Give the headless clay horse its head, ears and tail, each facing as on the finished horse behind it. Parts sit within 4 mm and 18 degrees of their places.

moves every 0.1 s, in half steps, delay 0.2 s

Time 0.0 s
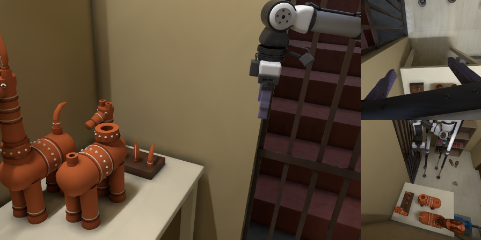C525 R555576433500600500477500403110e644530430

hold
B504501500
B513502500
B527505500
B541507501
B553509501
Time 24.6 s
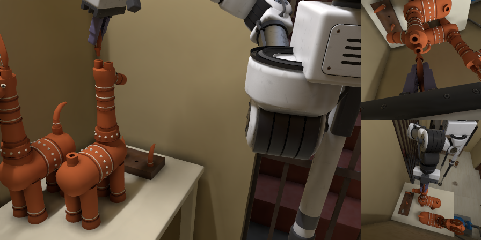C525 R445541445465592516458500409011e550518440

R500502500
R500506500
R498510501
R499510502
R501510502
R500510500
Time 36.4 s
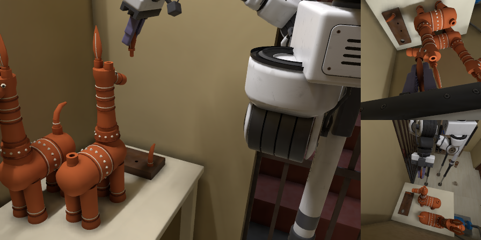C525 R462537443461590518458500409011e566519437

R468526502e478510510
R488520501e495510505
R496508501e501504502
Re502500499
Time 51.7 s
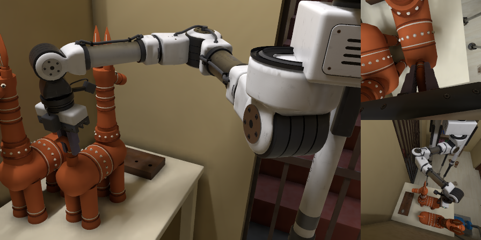C525 R436601411507599515591500458016e513541442

hold
hold
hold
hold
R500500500500500500516
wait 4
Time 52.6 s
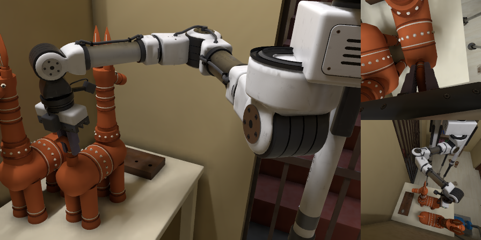C525 R436601411507599515591500458016e513541442

hold
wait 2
R499478496
R496452493
R495422489
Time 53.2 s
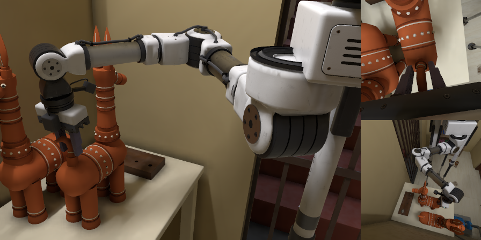C525 R436601411507599514591500458032e513540441

R498408486501500502500e496456491
R514408484500500506500e520452497
R536418480499498513500e547458504
R559434481501498518500
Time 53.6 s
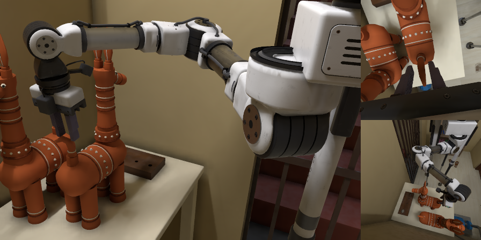C525 R435585409506599515591501458032e514532440

R570448482502498522500
R562464486501498520500
R543476489502500514500
R521490494500500506500
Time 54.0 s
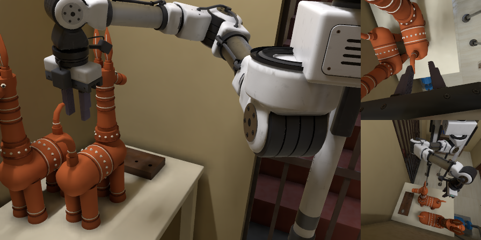C525 R447572405492598516590514459032e530528443

hold
hold
R500500500
hold
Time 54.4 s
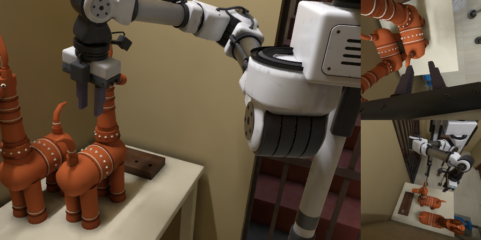C525 R451570404487598516589518459032e533529443

hold
hold
hold
hold
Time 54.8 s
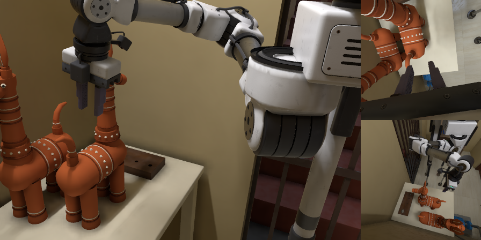C525 R451570404487598515589518459032e533529443

hold
hold
hold
hold
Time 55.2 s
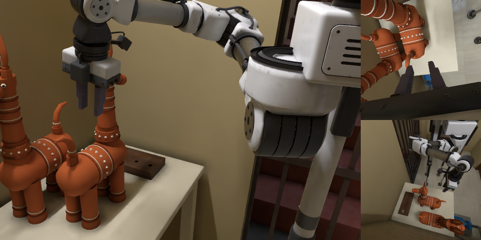C525 R451570404487598515589518459032e533529443

done
